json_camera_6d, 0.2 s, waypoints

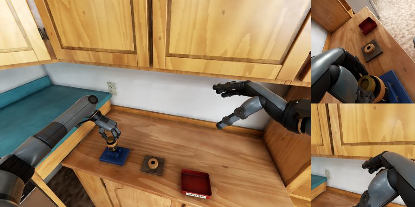R 177 5 368, -65 30 70, 20 -82 54, 96, tips 17 -13 122, 29 106 123, 6 107 125, -18 107 121. L -246 189 736, 0 83 56, -99 -7 10, 32, tips 18 -21 124, 26 -70 125, 6 -70 124, -13 -40 66. Base. Camera 722, 0 -83 -56
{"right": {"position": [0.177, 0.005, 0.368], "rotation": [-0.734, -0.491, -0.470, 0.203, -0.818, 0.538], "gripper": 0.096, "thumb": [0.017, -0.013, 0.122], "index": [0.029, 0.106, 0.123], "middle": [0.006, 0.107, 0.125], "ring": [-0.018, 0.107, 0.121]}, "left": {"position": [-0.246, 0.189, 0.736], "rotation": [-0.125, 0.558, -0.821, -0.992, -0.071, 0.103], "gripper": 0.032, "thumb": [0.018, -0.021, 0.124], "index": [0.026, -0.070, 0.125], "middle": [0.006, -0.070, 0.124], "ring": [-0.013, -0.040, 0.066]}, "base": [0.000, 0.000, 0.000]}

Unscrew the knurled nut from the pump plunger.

{"right": {"position": [0.177, 0.005, 0.367], "rotation": [-0.734, -0.490, -0.471, 0.202, -0.819, 0.537], "gripper": 0.096, "thumb": [0.017, -0.013, 0.122], "index": [0.029, 0.106, 0.124], "middle": [0.006, 0.107, 0.125], "ring": [-0.018, 0.107, 0.121]}, "left": {"position": [-0.245, 0.188, 0.735], "rotation": [0.076, 0.555, -0.828, -0.997, 0.039, -0.065], "gripper": 0.016, "thumb": [0.017, -0.033, 0.122], "index": [0.026, -0.065, 0.124], "middle": [0.006, -0.067, 0.123], "ring": [-0.013, -0.040, 0.063]}, "base": [0.000, 0.000, 0.001]}
